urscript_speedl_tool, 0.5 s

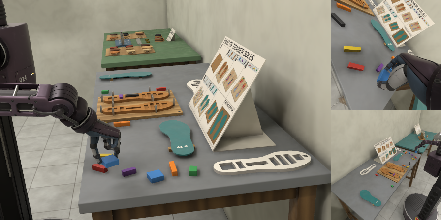R -168 432 856, 0 100 0, 83 0 56, 19, tips 13 17 105, 12 60 105, 6 37 53, -8 34 48, -18 34 44. Base. Camera 502, -2 34 94, 100 5 0

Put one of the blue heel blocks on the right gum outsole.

speedl(in_tool([0.232, 0.116, -0.029, 0.02, 0.05, -0.58]), a=5)
rq_move(240)
set_thumb([0.000, 0.000, 0.000])
set_index([0.000, 0.000, 0.000])
set_middle([0.000, 0.002, -0.002])
set_ring([0.000, 0.000, 0.000])
set_little([-0.001, 0.002, -0.002])
set_base([0.000, 0.000, 0.000])
